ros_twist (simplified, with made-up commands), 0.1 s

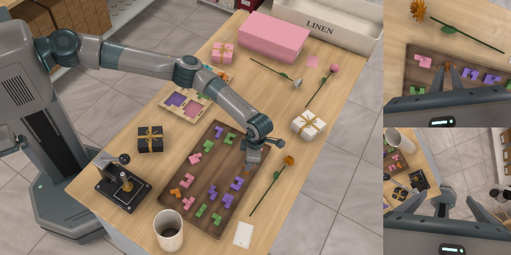R 520 1 402, 0 0 -100, 0 -100 0, 128. L 610 703 33, 0 0 -100, 82 -57 0, 20. Base. Camera 1048 244 1142, -51 25 -82, 45 89 0

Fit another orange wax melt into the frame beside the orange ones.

right_twist: {linear: {x: 0.000, y: 0.000, z: 0.000}, angular: {x: 0.00, y: 0.00, z: 0.00}}
right_gripper: {position: 0.128}
left_twist: {linear: {x: 0.000, y: 0.000, z: 0.000}, angular: {x: -0.01, y: 0.02, z: 0.00}}
left_gripper: {position: 0.020}
cmd_vel: {linear: {x: 0.000, y: 0.000}, angular: {z: 0.00}}
